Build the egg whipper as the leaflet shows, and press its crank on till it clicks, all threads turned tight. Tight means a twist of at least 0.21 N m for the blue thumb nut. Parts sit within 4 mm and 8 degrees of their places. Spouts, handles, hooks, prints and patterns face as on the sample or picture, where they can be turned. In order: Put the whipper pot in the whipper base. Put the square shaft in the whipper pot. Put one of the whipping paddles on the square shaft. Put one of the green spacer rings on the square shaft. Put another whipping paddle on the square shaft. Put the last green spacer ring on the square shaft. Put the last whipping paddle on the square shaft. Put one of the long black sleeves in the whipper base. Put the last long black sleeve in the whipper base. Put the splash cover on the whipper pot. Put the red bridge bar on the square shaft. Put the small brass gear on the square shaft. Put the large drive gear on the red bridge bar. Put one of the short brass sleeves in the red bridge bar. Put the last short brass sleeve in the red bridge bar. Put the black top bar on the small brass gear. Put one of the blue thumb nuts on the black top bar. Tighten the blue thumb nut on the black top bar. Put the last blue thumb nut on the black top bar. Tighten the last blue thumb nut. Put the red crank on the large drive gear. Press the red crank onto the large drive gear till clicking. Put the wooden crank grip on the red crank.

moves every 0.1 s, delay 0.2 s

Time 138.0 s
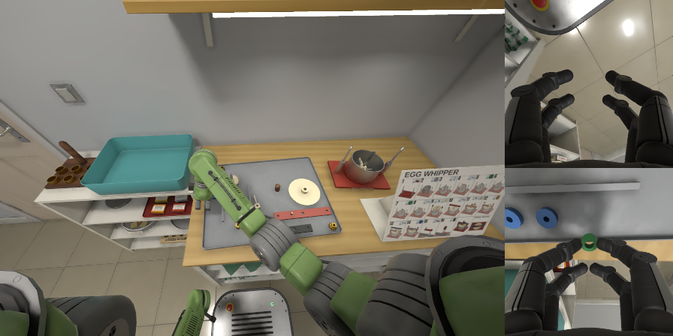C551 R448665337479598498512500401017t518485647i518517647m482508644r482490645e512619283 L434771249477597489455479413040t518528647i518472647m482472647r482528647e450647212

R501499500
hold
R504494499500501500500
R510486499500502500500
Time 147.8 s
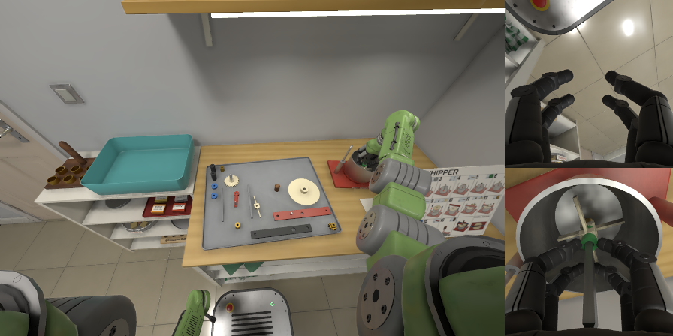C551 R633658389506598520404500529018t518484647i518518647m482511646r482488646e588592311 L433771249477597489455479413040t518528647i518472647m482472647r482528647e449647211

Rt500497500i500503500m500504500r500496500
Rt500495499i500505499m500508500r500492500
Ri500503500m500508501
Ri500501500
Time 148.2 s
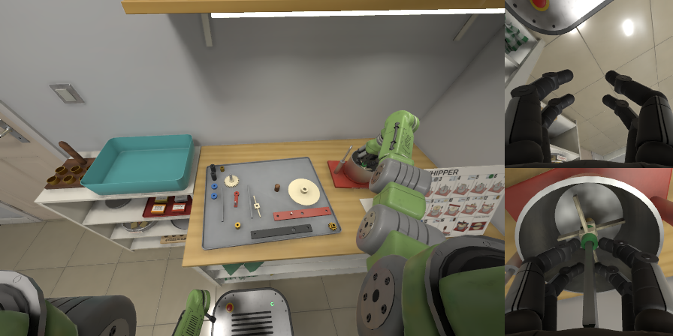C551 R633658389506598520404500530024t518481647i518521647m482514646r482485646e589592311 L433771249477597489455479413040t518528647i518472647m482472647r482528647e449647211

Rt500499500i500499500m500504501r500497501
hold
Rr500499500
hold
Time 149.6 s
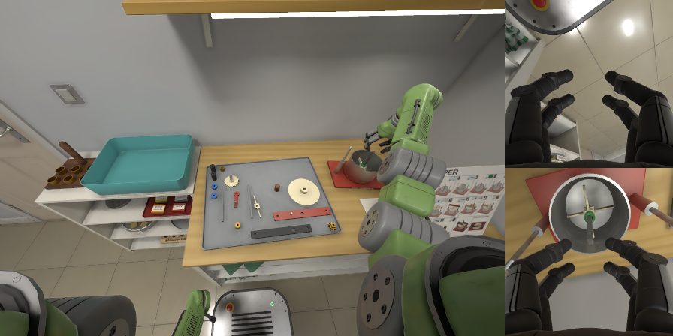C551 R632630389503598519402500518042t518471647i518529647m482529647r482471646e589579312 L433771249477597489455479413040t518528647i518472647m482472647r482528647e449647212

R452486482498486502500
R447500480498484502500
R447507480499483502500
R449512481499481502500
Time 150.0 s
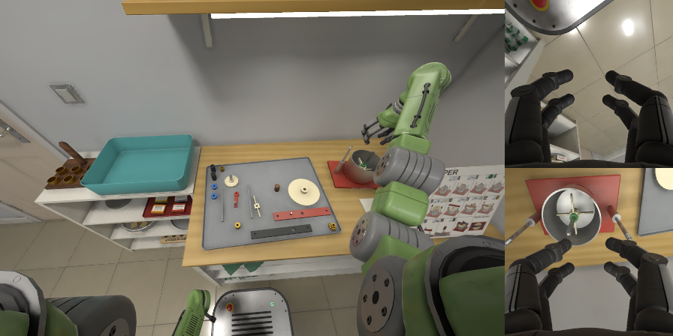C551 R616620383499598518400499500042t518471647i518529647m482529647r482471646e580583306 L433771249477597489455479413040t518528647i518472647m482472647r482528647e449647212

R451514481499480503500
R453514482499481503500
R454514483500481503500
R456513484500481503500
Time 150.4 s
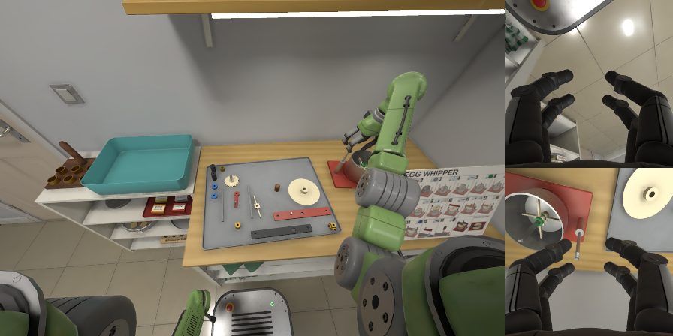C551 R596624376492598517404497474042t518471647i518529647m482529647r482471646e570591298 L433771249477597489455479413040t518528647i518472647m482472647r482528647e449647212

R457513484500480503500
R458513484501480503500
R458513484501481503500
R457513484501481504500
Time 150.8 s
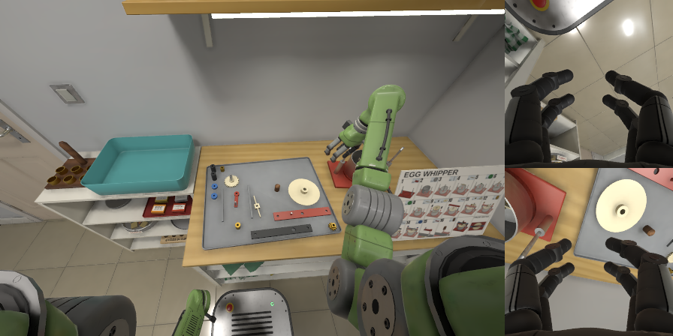C551 R578629369485598515414495448042t518471647i518529647m482529647r482471646e563597291 L433771249477597489455479413040t518528647i518472647m482472647r482528647e450647212

R456513484502480504500
R455514483502481503500
R453514482503481503500
R451514481503482503500
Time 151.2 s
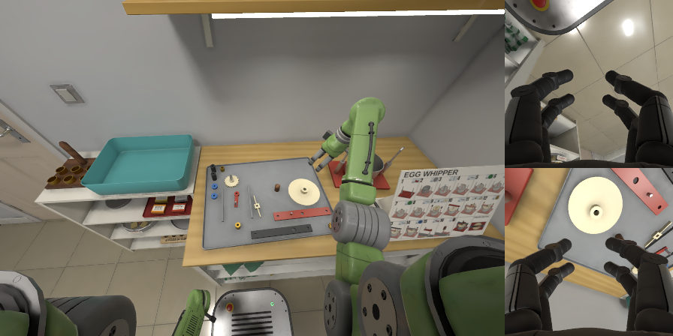C551 R561635363478597512432494427042t518471647i518529647m482529647r482471646e556603284 L433771249477597489455479413040t518528647i518472647m482472647r482528647e450647212

R450514481503483504500
R450515481503484504500
R450515481503486503500
R450516481503488502500e487520484 Le501500500
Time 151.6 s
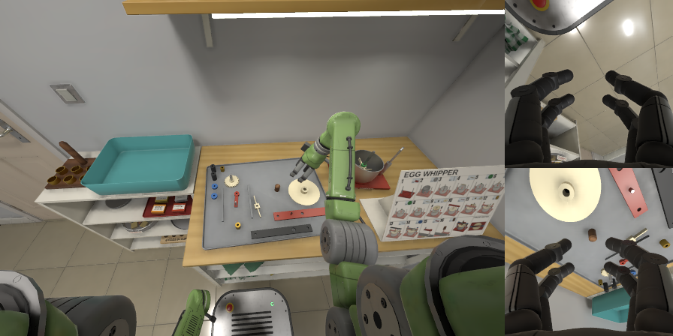C551 R540641356471595510453495412042t518471647i518529647m482529647r482471646e550609276 L434771249477597489455479413040t518528647i518472647m482472647r482528647e450647212

R450516481502490502500
R451517481502491503500
R452519482502492503500
R457522484502493502500
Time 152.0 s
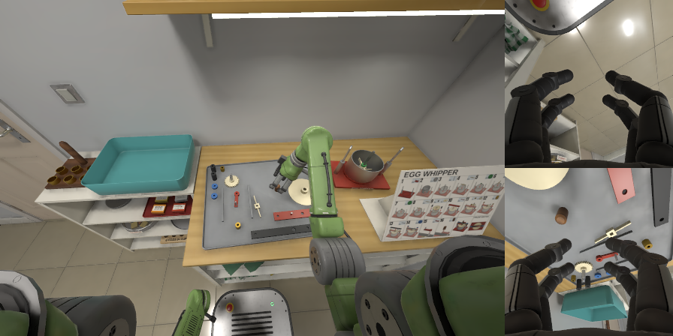C551 R519648348467594509468498405042t518471647i518529647m482529647r482471646e545617270 L434771249477597489455479413040t518528647i518472647m482472647r482528647e450647212

R464523486502495501500
R476521490501496501500
R487517494
R495509498500499501500
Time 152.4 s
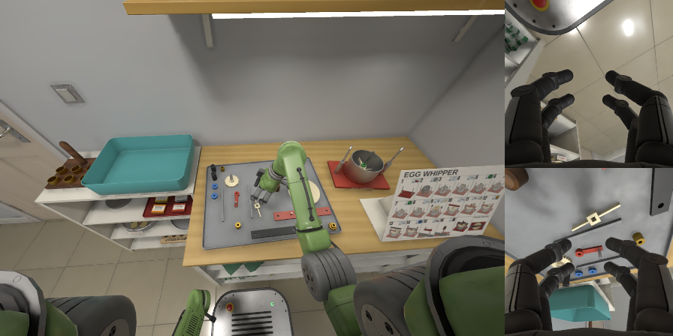C551 R502657342465593508477500403042t518471647i518529647m482529647r482471646e542623265 L434771249477597489455479413040t518528647i518472647m482472647r482528647e450647212

hold
R501500500
hold
R501500499
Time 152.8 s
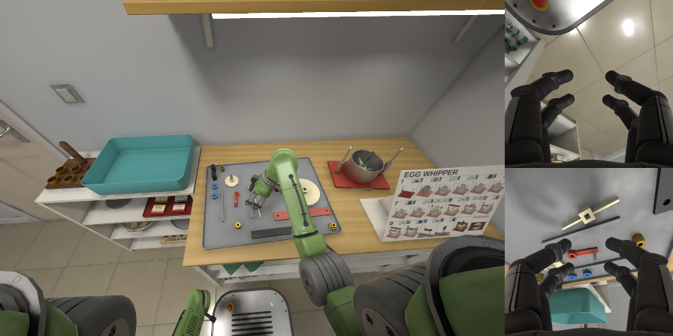C551 R500660341464593508479500402042t518471647i518529647m482529647r482471646e542624265 L434771249477597489455479413040t518528647i518472647m482472647r482528647e450647212

R501505499
R501511500
R501516500501499501500
R501520500
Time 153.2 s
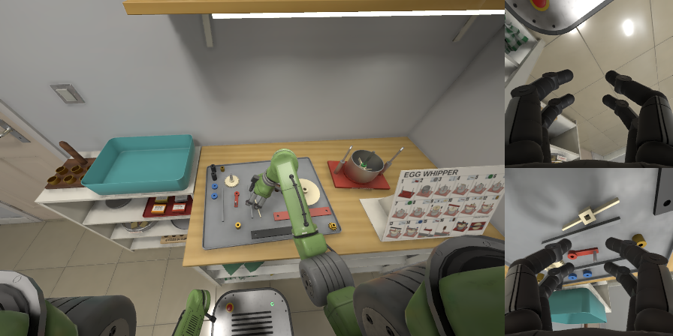C551 R500662341464593508479500402042t518471647i518529647m482529647r482471646e542625265 L434771249477597489455479413040t518528647i518472647m482472647r482528647e450647212

R501525499
R500527499
R500522499
R500514499
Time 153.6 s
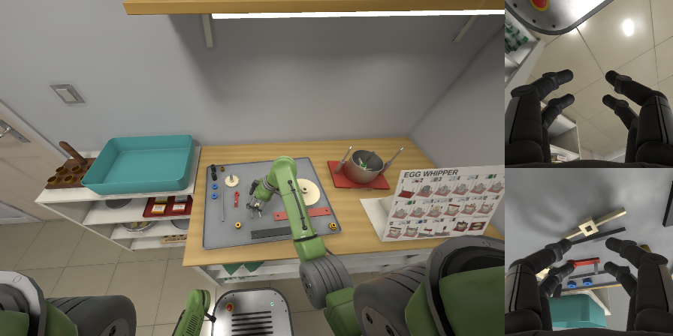C551 R500671341463593508480500402042t518471647i518529647m482529647r482471646e543629263 L434771249477597489455479413040t518528647i518472647m482472647r482528647e450647212

R500506499
hold
hold
Rt500503500i500497500m500497500r500502500
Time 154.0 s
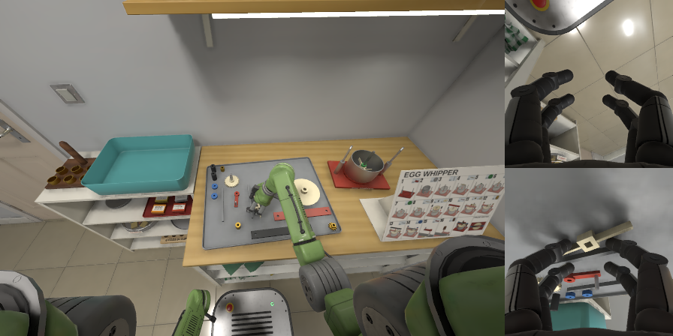C551 R500676341463593508480500402042t518471647i518529647m482529647r482471646e543631263 L434771249477597489455479413040t518528647i518472647m482472647r482528647e450647212

Rt500508500i500492500m500491500r500508500
Rt500504500i500498500m500498500r500502500
Rt500504499i500493499m500493498r500507499
Rt500507498i500489497m500489497r500511497
hold
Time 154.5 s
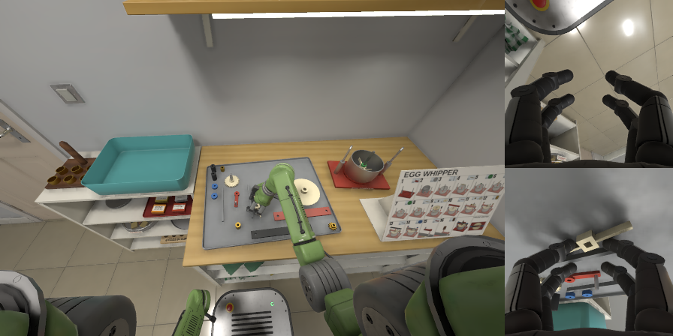C551 R500676341463593508479500402032t518476646i518525646m482524647r482475646e543631263 L434771249477597489455479413040t518528647i518472647m482472647r482528647e450647212

Ri500492498m500492498r500508498
Rt500505499i500492498m500495499r500505499
Rt500506499
hold
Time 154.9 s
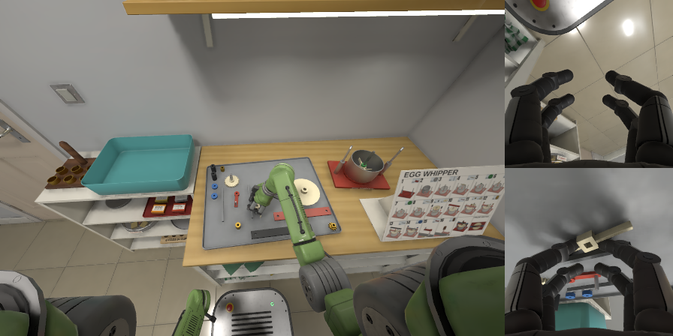C551 R500677341463593508479500402023t518480646i518519645m482513644r482486644e543631262 L434771249477597489455479413040t518528647i518472647m482472647r482528647e450647212

Rt500507498i500491498m500498500r500502500
R501494500m500498500
R501486499
R500474499
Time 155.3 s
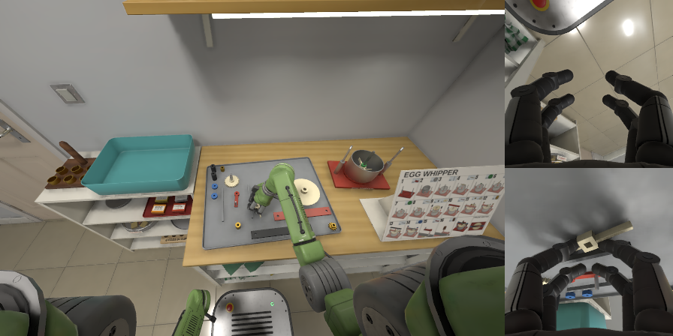C551 R500676341463593508480500402023t518481646i518519646m482510644r482489643e543630263 L434771249477597489455479413040t518528647i518472647m482472647r482528647e450647212

R500470499
R500497500
R500526500
R500513499
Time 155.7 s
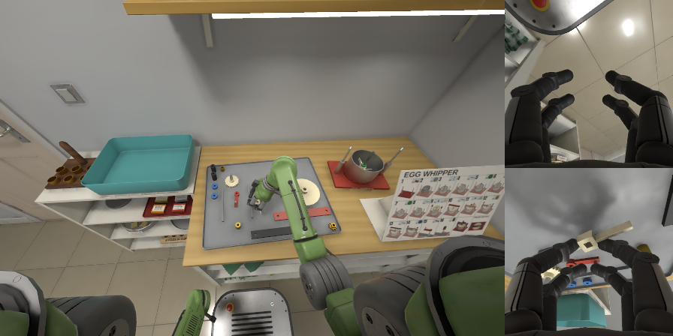C551 R500668341463592509479501402022t518481646i518519646m482509644r482489643e543628264 L434771249477597489455479413040t518528647i518472647m482472647r482528647e450647212

R501481499
R500470500t500507498i500490497m500499500r500501500
R500479499
R500490499
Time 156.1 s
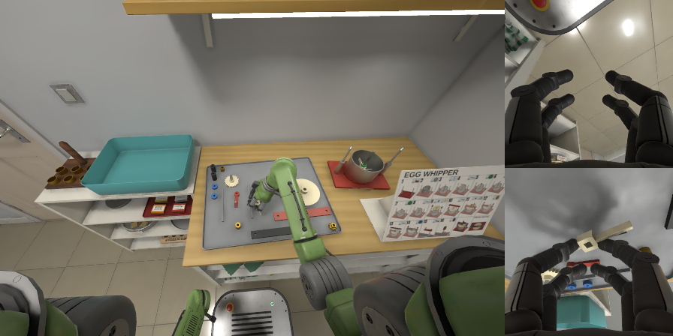C551 R500667341463592508479501402022t518481646i518519646m482509644r482489643e542627263 L434771249477597489455479413040t518528647i518472647m482472647r482528647e450647212

hold
hold
hold
R500499499
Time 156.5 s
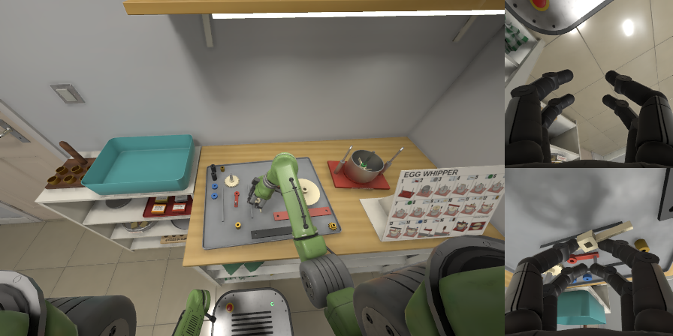C551 R500664341463593508479500402022t518481646i518519646m482509643r482490643e542626264 L434771249477597489455479413040t518528647i518472647m482472647r482528647e450647212

R502498499
R511496500499501500500
R522493501499503499500
R538488503499506498500
R551484504498509498500
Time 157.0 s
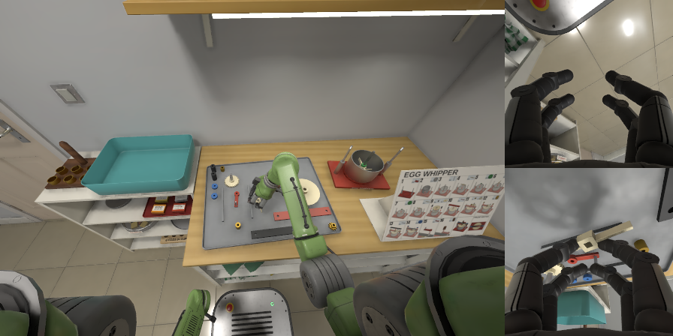C551 R503663341463593508478500402022t518481646i518519646m482509643r482490643e543625264 L434771249477597489455479413040t518528647i518472647m482472647r482528647e450647212

R559481505497512498500
R561481505497514497500
R561481507497518496500
R560481508496521495500
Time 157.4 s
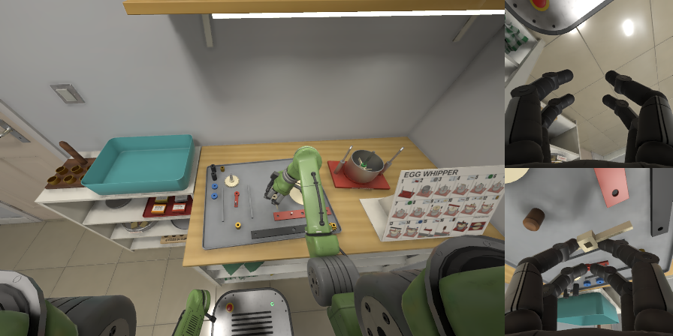C551 R524657344467594510465498406022t518481646i518519646m482509643r482490643e547621264 L434771249477597489455479413040t518528647i518472647m482472647r482528647e450647212

R560480510496525495500e511489512
R559480512497529495500e512491514
R559480515498533495500
R558480516499535495500
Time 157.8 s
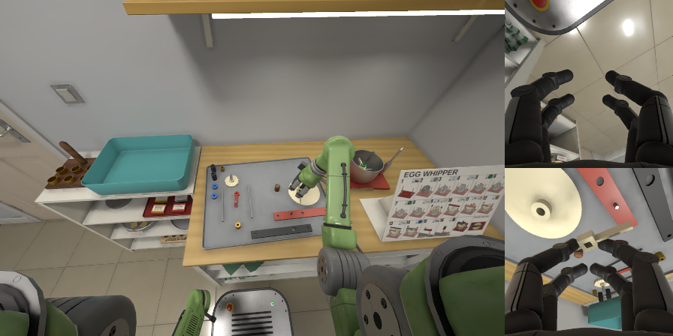C551 R549649348476596514437496422022t518481646i518519646m482509643r482490643e552616269 L434771249477597489455479413040t518528647i518472647m482472647r482528647e450647212

R558480518500537495500
R557480520501537495500e516490521
R556480523503536496500e517491523
R555480525504535497500e518490524
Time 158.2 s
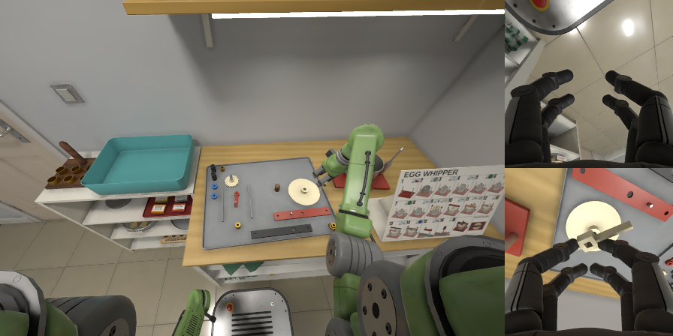C551 R574641355491597521407499462022t518481646i518519646m482509643r482490643e558611276 L433771249477597489455479413040t518528647i518472647m482472647r482528647e450647212

R554479527505533498500e520487525
R553480529506529498500e521486526
R552480531506525498500e523484527
R552480532506522499500e525481528
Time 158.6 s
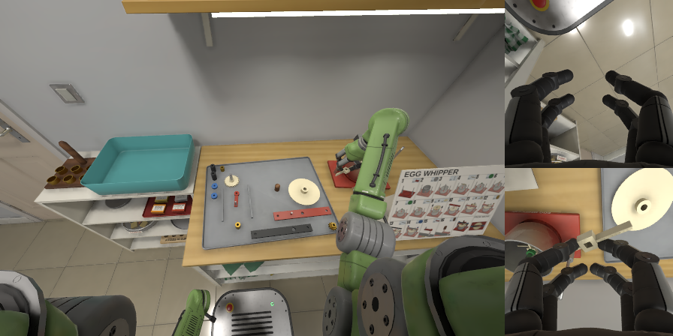C551 R597633366505596527400503509022t518481646i518519646m482509643r482490643e566604287 L433770249477597489455479413040t518528647i518472647m482472647r482528647e450647211

R551481533506518499500e526478529
R550484534505515499500e526476529 Le500498503
R545489531505511499500
R538495527504508499500
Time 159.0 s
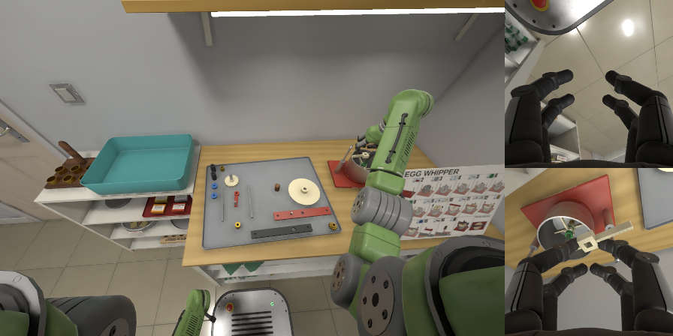C551 R618625379513594530407501537022t518481646i518519646m482509643r482490643e578594299 L433770249477597489455479413040t518528647i518472647m482472647r482528647e449647211

R526504518503506499500
R514507511
R504506504502502499500
hold
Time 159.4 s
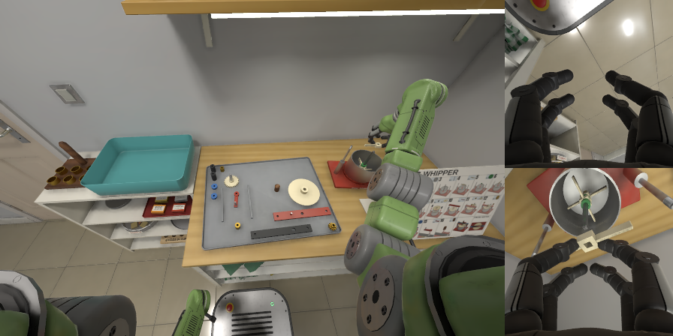C551 R633626389517593531412500547022t518481646i518519646m482509643r482490643e584589306 L433771249477597489455479413040t518528647i518472647m482472647r482528647e449647211

hold
R499499499
hold
hold
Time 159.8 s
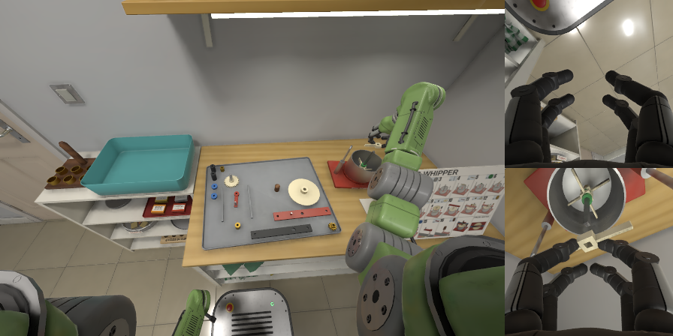C551 R634627390518593533412500548022t518481646i518519646m482509643r482490643e584590306 L433771249477597489455479413040t518528647i518472647m482472647r482528647e449647212

hold
R500499499
hold
hold
hold
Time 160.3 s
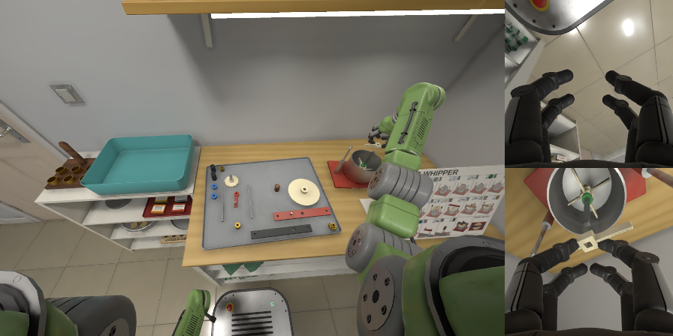C551 R634628390518593533412500548022t518481646i518519646m482509643r482490643e584590306 L433771249477597489455479413040t518528647i518472647m482472647r482528647e449647212

R498500498
R498502497
R498506496499500500500
R498510496
R498511497499500500500
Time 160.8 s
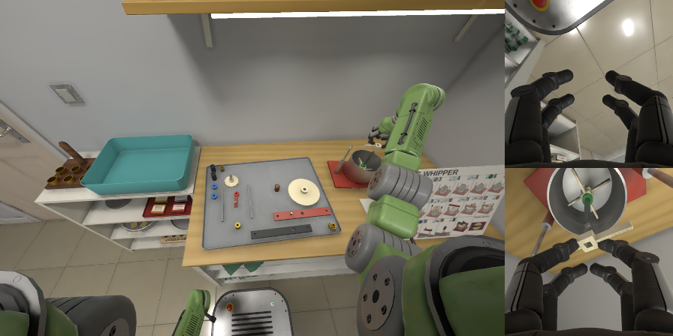C551 R634628390518593533412500548022t518481646i518519646m482509643r482490643e584591305 L433771249477597489455479413040t518528647i518472647m482472647r482528647e449647212

R499507498
R499502499
hold
hold
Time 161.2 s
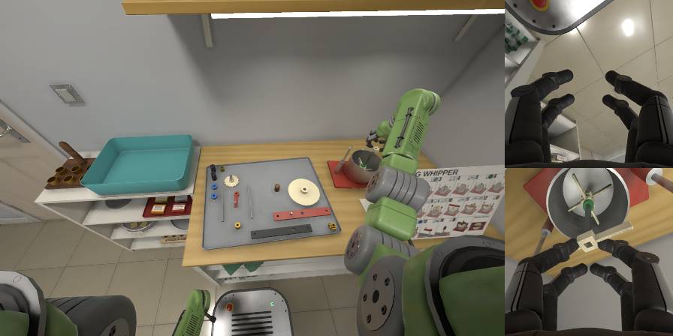C551 R633632389518593531412500548022t518481646i518519646m482509643r482490643e584592305 L433771249477597489455479413040t518528647i518472647m482472647r482528647e449647212

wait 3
R499500499
R499501498
R499503498
R499505499
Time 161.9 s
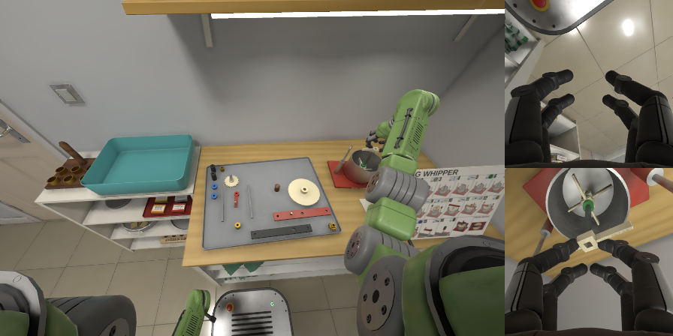C551 R633633389518593531412500548022t518481646i518519646m482509643r482490643e583593305 L433771249477597489455479413040t518528647i518472647m482472647r482528647e449647212

R499506499
R499500499
R499494499
hold
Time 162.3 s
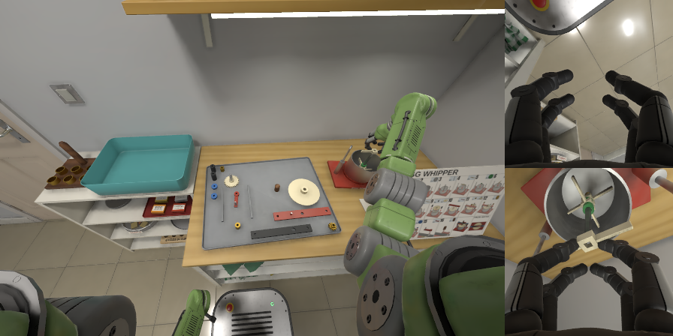C551 R633635389518593531412500548022t518481646i518519646m482509643r482490643e583594305 L433771249477597489455479413040t518528647i518472647m482472647r482528647e449647212

R499498498
R499503498
R499505499
R499504499
